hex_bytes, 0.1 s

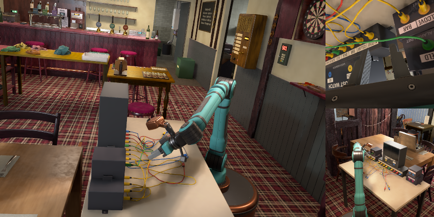R 26 620 1149, -68 69 23, -33 0 -95, 31. Camera 767, 4 32 95, 99 -12 0

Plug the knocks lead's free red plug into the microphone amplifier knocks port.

86D74280189F82489EB77
